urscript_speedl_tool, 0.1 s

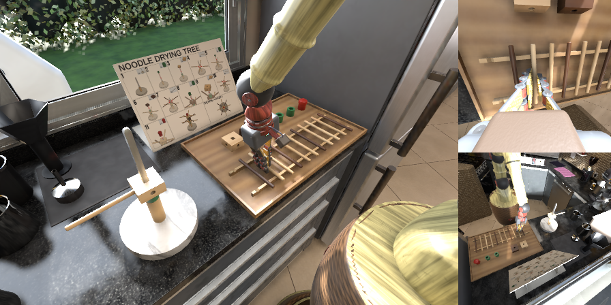R 104 500 507, 18 97 15, 76 -23 61, 9. Camera 536, -1 67 75, 100 1 0

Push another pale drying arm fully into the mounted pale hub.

speedl(in_tool([0.007, 0.030, -0.111, -0.01, -0.02, 0.00]), a=5)
rq_move(255)
